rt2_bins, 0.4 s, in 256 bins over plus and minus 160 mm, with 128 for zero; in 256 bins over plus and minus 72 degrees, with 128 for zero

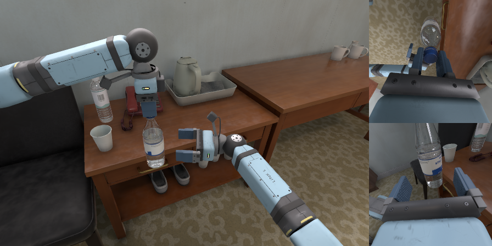R 589 226 684, -33 94 1, 94 33 0, 94. L 560 310 816, 0 0 -100, 86 51 0, 31. Camera 149 33 1113, 75 31 -58, 38 -93 0

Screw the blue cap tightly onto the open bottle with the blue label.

0 128 128 128 128 128 128 0 128 128 128 128 128 128 188
